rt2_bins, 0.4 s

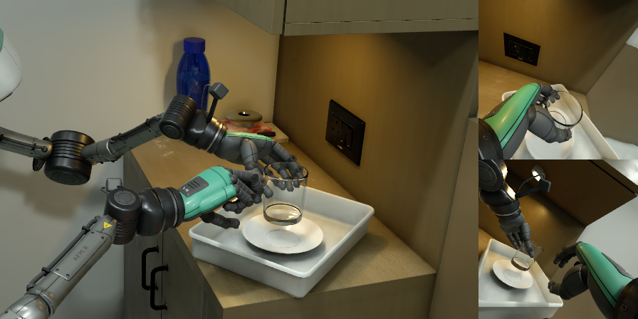R 600 -230 915, 76 16 -64, 62 13 77, 36, tips 15 21 124, 24 72 125, 7 72 125, -10 40 66, -22 39 60. L 717 -129 898, 34 -74 -58, -91 -42 0, 70, tips 15 -6 125, 21 -90 125, 4 -91 125, -13 -87 122, -27 -87 110. Camera 203 -1184 1443, 34 85 -39, 93 -35 6

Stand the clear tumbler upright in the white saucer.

0 128 128 128 128 128 128 159 128 128 128 128 128 128 128 128 128 128 128 128 128 128 128 128 127 125 128 128 128 109 128 128 128 128 128 128 128 128 128 128 128 128 128 128 128
